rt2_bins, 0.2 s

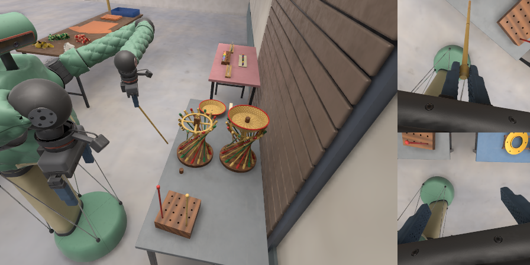R 495 -551 1446, 0 0 -100, 0 -100 0, 110. L 533 -24 1312, 5 8 -100, 17 -98 -7, 15. Base. Camera 728 -871 1868, 10 75 -66, 99 -8 5

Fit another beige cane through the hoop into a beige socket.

0 128 128 128 128 128 128 0 122 164 140 132 118 126 237 128 128 128
